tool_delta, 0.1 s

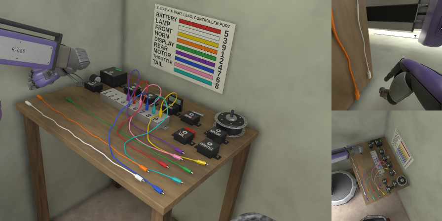R -475 578 1177, -62 58 53, -60 7 -79, 5, tips 15 30 122, 15 65 123, 6 36 87, -8 31 79, -18 32 71. Base. Camera 663, 4 48 88, 100 -9 0

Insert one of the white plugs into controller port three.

R507520530501489507501t500500500i500500499m500500499r500500500l501499500 B500500500
